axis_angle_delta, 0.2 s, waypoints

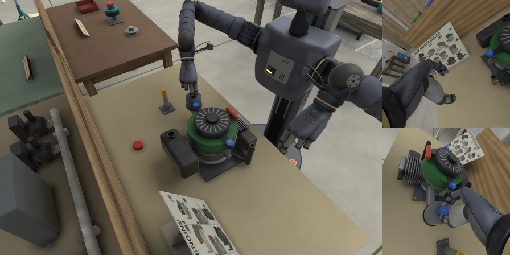R 449 -199 941, -1 0 -100, 57 82 0, 19, tips 14 29 124, 24 64 125, 6 64 125, -10 42 57, -22 41 52. L 460 299 1072, -1 0 -100, -100 1 1, 63, tips 15 -8 124, 24 -85 125, 6 -85 125, -10 -40 66, -21 -39 60. Base. Camera 932 451 1639, -37 -53 -76, -78 62 -4

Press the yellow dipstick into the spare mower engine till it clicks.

right position: -0.1 0.1 0.0; rotation: -0.01 -0.01 -1.00 19.4; gripper: 0.5; thumb: 0.4 1.6 -0.4; index: -0.1 -0.8 -0.2; middle: 0.0 -0.6 -0.2; ring: -0.1 0.1 -0.1; little: 0.0 0.1 -0.1
left position: 0.0 0.0 0.0; thumb: 0.0 0.0 0.0; index: 0.0 0.0 0.0; middle: 0.0 -0.1 0.0; ring: 0.0 0.0 0.0; little: 0.0 0.0 0.0
base: 0.0 0.0 0.0
